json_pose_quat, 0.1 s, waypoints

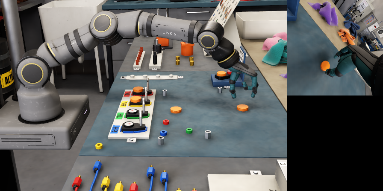R 703 -22 49, 0 0 -100, 99 10 0, 28, tips 13 11 104, 13 68 105, 5 37 62. Base. Camera 504 -1091 469, -9 93 -37, 100 8 -4
{"arm": {"position": [0.703, -0.022, 0.049], "rotation": [0.000, 0.669, 0.743, 0.001], "gripper": 0.028, "thumb": [0.013, 0.011, 0.104], "index": [0.013, 0.068, 0.105], "middle": [0.005, 0.037, 0.062]}, "base": [0.000, 0.000, 0.000]}

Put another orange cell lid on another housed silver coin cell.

{"arm": {"position": [0.703, -0.022, 0.019], "thumb": [0.013, 0.012, 0.104]}, "base": [0.000, 0.001, 0.000]}
